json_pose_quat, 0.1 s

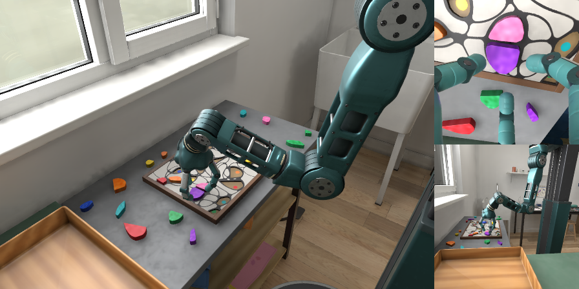R 424 97 838, 0 1 -100, -96 29 0, 50, tips 0 -34 153, 28 16 153, -29 17 152. Base. Camera -17 576 1447, 49 -65 -58, -80 -60 -1
{"arm": {"position": [0.424, 0.097, 0.838], "rotation": [0.002, -0.597, 0.802, 0.002], "gripper": 0.050, "thumb": [0.000, -0.034, 0.153], "index": [0.028, 0.016, 0.153], "middle": [-0.029, 0.017, 0.152]}, "base": [0.000, 0.000, 0.000]}

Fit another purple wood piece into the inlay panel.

{"arm": {"position": [0.405, 0.123, 0.844], "rotation": [0.002, -0.638, 0.770, 0.001], "gripper": 0.033, "thumb": [0.000, -0.023, 0.153], "index": [0.019, 0.011, 0.153], "middle": [-0.021, 0.012, 0.153]}}
